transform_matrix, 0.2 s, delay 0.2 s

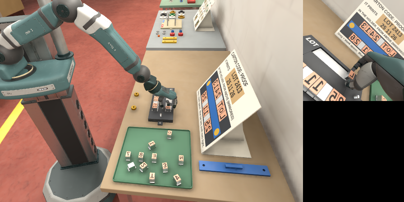R 192 641 39, -3 1 -100, 27 96 0, 18, tips 15 23 125, 15 69 126, 6 44 71. Base. Camera 885 461 671, -77 11 -63, 18 98 -5
matrix: -0.961 0.273 -0.034 0.192 0.273 0.962 0.013 0.641 0.036 0.003 -0.999 0.039; gripper: 0.018; thumb: 0.015 0.023 0.125; index: 0.015 0.069 0.126; middle: 0.006 0.044 0.071
base: 0.000 0.000 0.000

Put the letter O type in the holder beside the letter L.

matrix: -0.961 0.273 -0.035 0.188 0.273 0.962 0.013 0.642 0.037 0.003 -0.999 0.051; gripper: 0.016; thumb: 0.015 0.026 0.125; index: 0.015 0.068 0.126; middle: 0.007 0.044 0.074
